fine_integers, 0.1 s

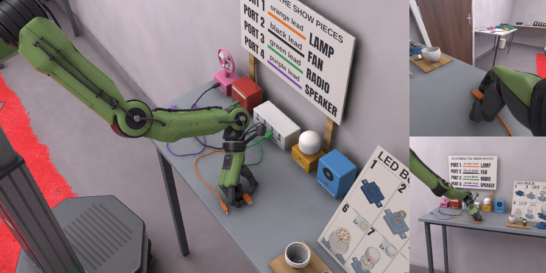R 292 -642 -3, 5 -51 -86, -99 -11 1, 16, tips 17 25 106, 17 69 108, 6 44 74, -10 41 66. Base. Camera -292 -1169 1127, 44 51 -74, 69 -72 -8
29220,-64240,-260,20270,-18198,5525,1648,1679,2501,10623,1695,6934,10759,650,4363,7382,-1015,4055,6552,0,0,0

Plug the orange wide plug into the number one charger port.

29287,-64290,-485,20293,-18206,5543,1630,1639,2513,10640,1685,6937,10754,651,4364,7392,-1017,4062,6487,3,0,-1
